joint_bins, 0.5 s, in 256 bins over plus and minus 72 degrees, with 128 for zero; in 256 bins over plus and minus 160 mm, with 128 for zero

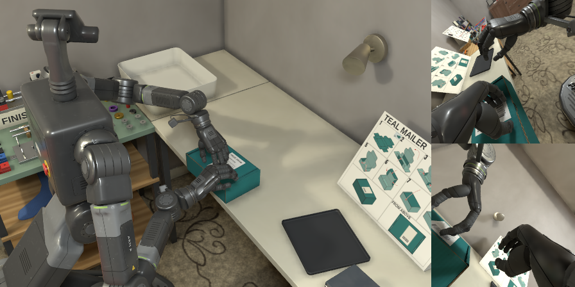R joints -12 32 -34 127 102 41 -102, 407 -160 889, 87 -8 -48, 49 19 85, 18, tips 15 30 125, 21 63 125, 4 64 126, -13 64 121, -27 66 109. L joints 58 26 -67 99 70 -67 -17, 424 -7 840, -1 5 -100, -17 98 6, 43, tips 15 -18 124, 21 -75 125, 4 -76 126, -12 -76 122, -28 -79 109. Torso joints 286. Base. Camera -191 -1135 1894, 39 69 -60, 86 -51 -2

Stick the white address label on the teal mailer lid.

127 134 133 132 135 128 127 158 128 115 128 128 142 128 129 142 128 128 142 128 128 141 128 132 147 139 143 144 119 125 162 128 131 128 128 125 128 128 124 128 128 125 128 128 125 128 128 128 128 128
